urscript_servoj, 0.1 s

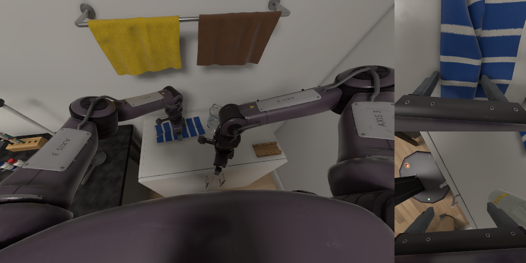R joints 91 39 -114 126 -70 -13 104, 328 -131 458, 0 1 -100, 94 -34 -1, 110. L joints 78 4 -112 50 -65 5 57, 560 53 368, -1 0 -100, 99 12 -1, 88. Torso joints 792. Base. Camera 126 -9 1041, 53 -6 -84, -11 -99 0
servoj([1.5820, 0.6861, -1.9850, 2.1925, -1.2224, -0.2253, 1.8124]) # right
rq_move(0) # right
servoj([1.3591, 0.0670, -1.9560, 0.8755, -1.1303, 0.0830, 0.9874]) # left
rq_move(52) # left
set_torso([0.792])
set_base([0.000, 0.000, 0.0000])

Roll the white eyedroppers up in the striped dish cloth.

servoj([1.3586, 0.0613, -1.9570, 0.8667, -1.1316, 0.0865, 0.9851]) # left
rq_move(59) # left
set_base([0.000, 0.000, 0.0003])
